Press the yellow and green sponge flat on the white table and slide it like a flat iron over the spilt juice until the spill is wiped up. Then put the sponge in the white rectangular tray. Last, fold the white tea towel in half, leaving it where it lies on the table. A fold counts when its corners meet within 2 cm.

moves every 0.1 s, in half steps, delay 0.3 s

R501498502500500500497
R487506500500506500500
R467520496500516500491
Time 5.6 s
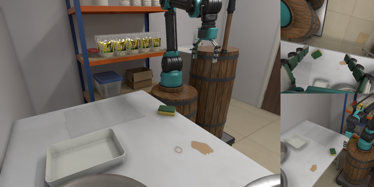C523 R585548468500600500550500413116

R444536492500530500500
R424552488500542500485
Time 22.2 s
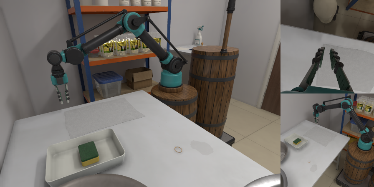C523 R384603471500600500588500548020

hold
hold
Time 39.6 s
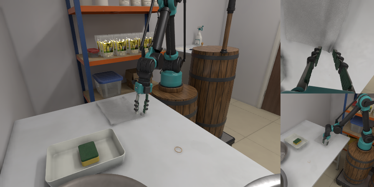C523 R499613452490599494587511548040

R521512512
R523502513
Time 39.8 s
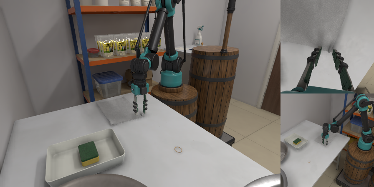C523 R498613451499600499587501549040

R527498516
R524498515
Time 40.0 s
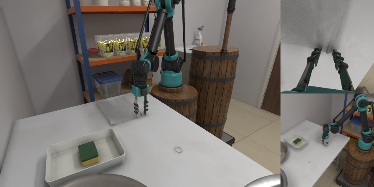C523 R500616452500600500587500549040

R513502508
R503506503
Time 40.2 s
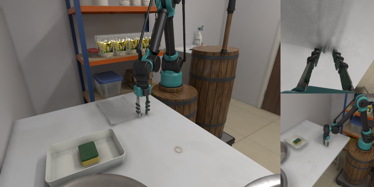C523 R503616454500600500587501549040

R500504500
hold
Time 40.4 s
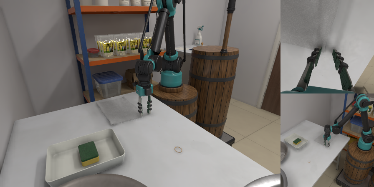C523 R505616455500600500587501549040

hold
R501474502
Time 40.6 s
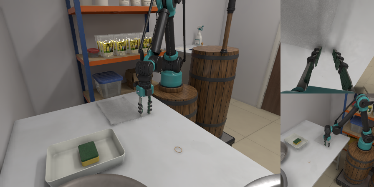C523 R505617455500600500587501549040

R501444504
R498420511
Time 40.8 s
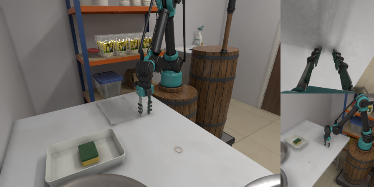C523 R505617455500600500587501549040

R493408523499500498509
R486404545
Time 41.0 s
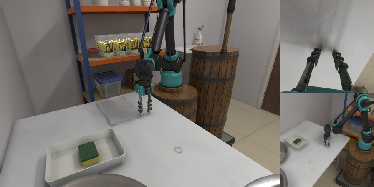C523 R505613455500600500587500549040

R481410568500500500519
R475424589
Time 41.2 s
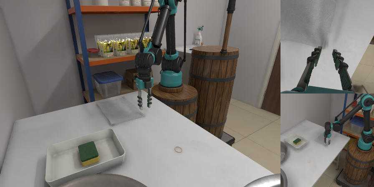C523 R505604457500600500587500549040

R469436601501500502523
R467442608
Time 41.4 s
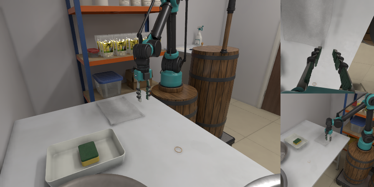C523 R503594462501600500587499549042

R468444610501500502510
R468444610
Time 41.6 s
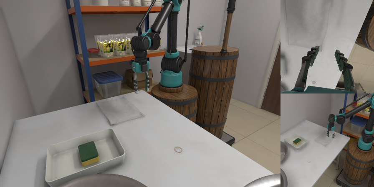C523 R500586472501600500587499549063

R467446608503502501512
R470450599
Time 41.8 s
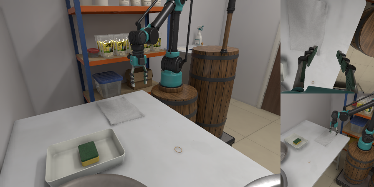C523 R496580484501600499587500549070

R475456587503500501506
R480466566
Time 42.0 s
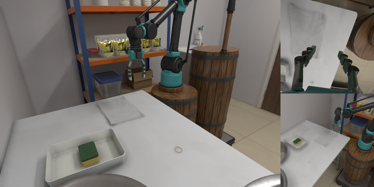C523 R493574496501600499587500549080

R486478545
R493488523
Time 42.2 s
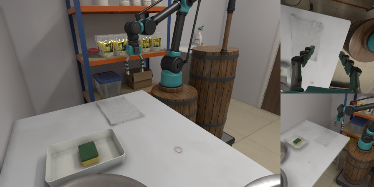C523 R490569506501600499588500548088

hold
hold
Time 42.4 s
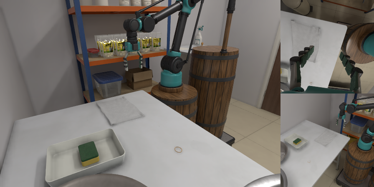C523 R488566512501600499587500548090

hold
hold
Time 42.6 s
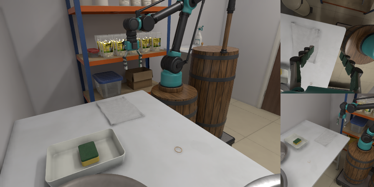C523 R487565514501600500587500548090

hold
hold
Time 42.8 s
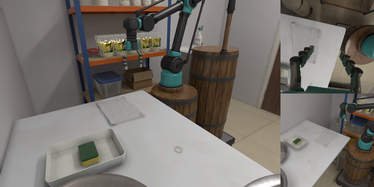C523 R487566514500600500588500548090

hold
hold
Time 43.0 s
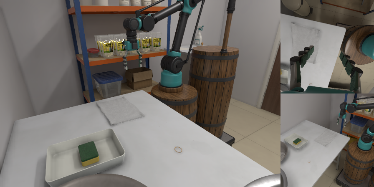C523 R487566514500600500588500548090

hold
hold
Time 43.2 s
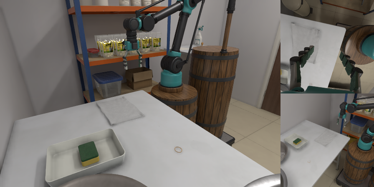C523 R487566514500600500588500548090

hold
hold
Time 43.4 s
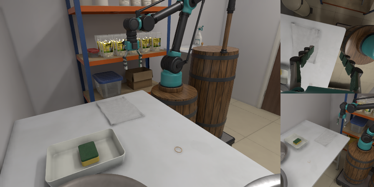C523 R487566514500600500588500548090

hold
hold
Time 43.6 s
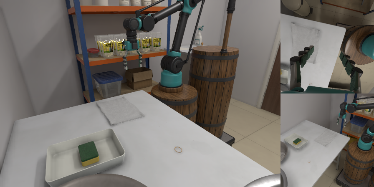C523 R487566514500600500588500548090

hold
hold
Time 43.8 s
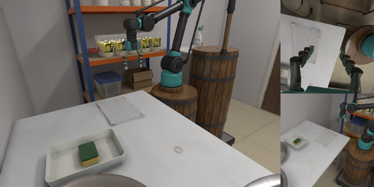C523 R487566514500600500588500548090

hold
